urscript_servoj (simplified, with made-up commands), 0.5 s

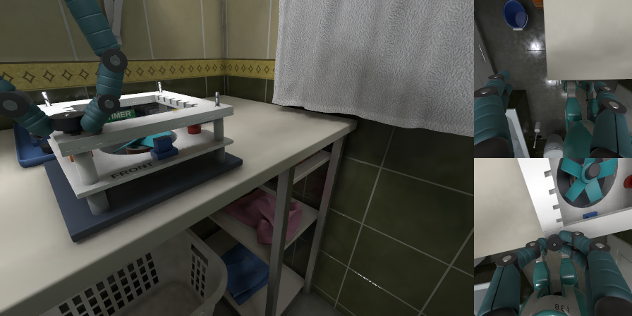R joints 114 54 -67 125 96 -94 -165, 385 -63 852, 0 -1 -100, -13 -99 1, 18, tips 0 -17 146, 12 17 147, -12 17 147. L joints 76 82 -18 131 -76 111 -21, 382 269 904, 0 0 -100, 0 -100 0, 126, tips 0 75 145, 12 -74 147, -12 -74 147. Torso joints 345. Base. Head -40 26. Camera 160 -59 897, 69 -58 -44, -64 -77 0
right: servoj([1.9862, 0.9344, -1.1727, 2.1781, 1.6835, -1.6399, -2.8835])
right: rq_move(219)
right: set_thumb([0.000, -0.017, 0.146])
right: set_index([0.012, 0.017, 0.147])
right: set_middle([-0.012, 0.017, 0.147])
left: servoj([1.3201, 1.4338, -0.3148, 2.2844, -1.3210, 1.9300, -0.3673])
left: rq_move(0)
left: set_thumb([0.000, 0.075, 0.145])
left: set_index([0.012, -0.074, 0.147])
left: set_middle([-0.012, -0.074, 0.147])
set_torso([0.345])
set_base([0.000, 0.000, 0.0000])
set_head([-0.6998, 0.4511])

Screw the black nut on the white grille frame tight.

right: servoj([2.0264, 0.9494, -1.2215, 2.1762, 1.6974, -1.6053, -1.9588])
right: rq_move(254)
right: set_thumb([0.000, -0.008, 0.142])
right: set_index([0.012, 0.008, 0.144])
right: set_middle([-0.012, 0.008, 0.144])
left: servoj([1.3211, 1.4339, -0.3146, 2.2839, -1.3202, 1.9307, -0.3672])
set_base([0.000, 0.000, -0.0003])
